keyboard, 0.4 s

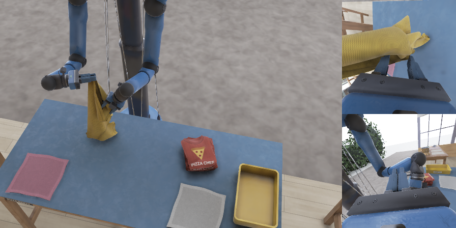R -378 1187 1233, 98 -2 18, 18 0 -98, 6. L -334 1393 1201, -57 81 13, 79 59 -18, 49. Base. Camera 1691, 1 77 64, 100 -1 0

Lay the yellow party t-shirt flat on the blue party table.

R> x3 L> a7 f21 w2 k1 l3
